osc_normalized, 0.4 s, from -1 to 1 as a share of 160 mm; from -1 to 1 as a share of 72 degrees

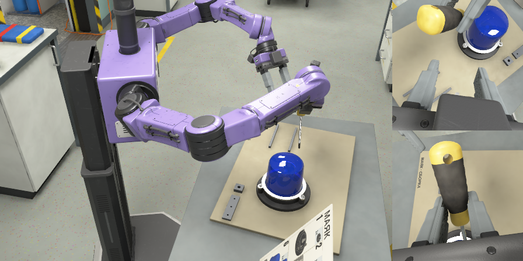R 568 -179 1102, 14 60 -79, 97 -23 -1, 30. L 520 -91 1118, 23 -62 -75, -94 -34 0, 52. Base. Camera 172 -1237 1864, 5 79 -61, 100 -9 -3

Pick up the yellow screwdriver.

[-0.091, 0.076, -0.048, 0.054, 0.003, 0.275, 0.58, 0.000, 0.000, 0.000, 0.000, 0.000, 0.000, -0.10, 0.000, 0.000, 0.000]
